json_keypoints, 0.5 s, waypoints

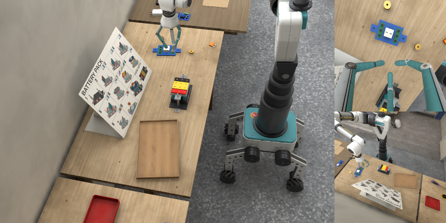R 556 -27 911, 0 1 -100, -99 12 0, 32, tips 0 -24 198, 19 11 198, -19 11 197. Base. Camera 269 1323 2176, 15 -60 -79, -98 -17 -6
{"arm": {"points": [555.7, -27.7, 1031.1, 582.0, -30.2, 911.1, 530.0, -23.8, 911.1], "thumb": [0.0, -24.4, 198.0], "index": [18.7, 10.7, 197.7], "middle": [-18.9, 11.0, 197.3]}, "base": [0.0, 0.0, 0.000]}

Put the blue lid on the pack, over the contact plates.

{"arm": {"points": [600.0, -113.2, 980.3, 629.8, -126.8, 860.2, 569.6, -98.7, 860.4], "thumb": [0.0, -30.1, 199.8], "index": [25.8, 15.0, 200.1], "middle": [-26.0, 15.3, 199.8]}}
